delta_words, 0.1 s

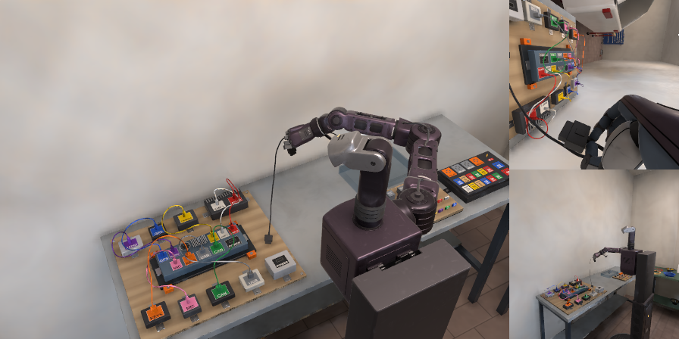R 58 986 1257, -48 67 56, -79 -6 -61, 0, tips 14 30 90, 16 44 92, 6 38 53, -9 36 47, -18 35 43. Base. Camera 1311, -4 65 75, 100 6 0

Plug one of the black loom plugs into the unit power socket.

R right 3 down 43 away 27 tipaway 3 cw 3 tipleft 3t502509496i502491495m500500501r500500500l500500500
